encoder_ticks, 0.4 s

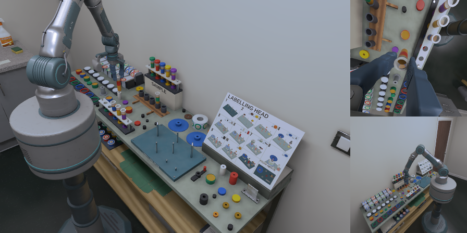R joints -29 43 110 -1 26 -57, 480 250 1101, 1 0 -100, -100 5 -1, 29. Torso joints 470. Base. Camera -286 -1028 1902, 57 56 -60, 71 -70 2
1716,2534,3304,2041,2347,1396,29,470,0,0,2048

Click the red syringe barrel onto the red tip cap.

1673,2526,3465,2044,2202,1437,0,470,0,0,2048
